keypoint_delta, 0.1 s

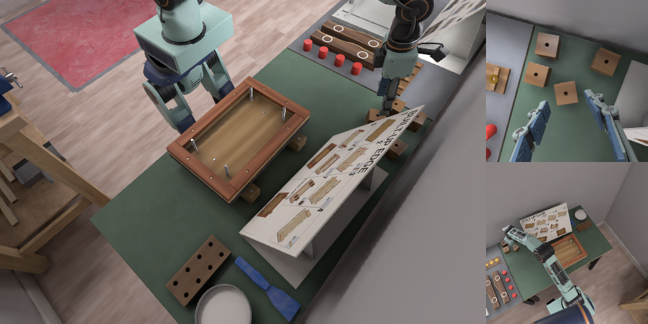R 371 592 523, 17 98 -3, -18 0 -98, 64. Base. Camera 706, -4 87 49, 100 5 0

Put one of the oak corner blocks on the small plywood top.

R505529505513498493500498496
